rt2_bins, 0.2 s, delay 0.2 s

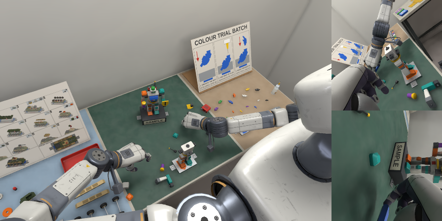R 523 -135 34, 56 -40 -73, 58 81 0, 23, tips 15 19 125, 15 70 125, 6 44 68, -9 40 60, -21 40 54. L 383 203 153, 2 -26 -97, -9 96 -26, 27, tips 15 -18 124, 15 -76 125, 7 -44 74, -10 -40 66, -21 -39 59. Base. Camera 40 340 960, 51 -34 -79, -50 -87 5

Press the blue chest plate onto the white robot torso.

0 129 128 131 146 153 127 234 128 128 128 128 128 128 128 128 128 128 128 128 128 129 127 128 128 128 128 128 128 184 128 128 128 128 128 128 128 128 128 128 128 128 128 128 128 128 128 128
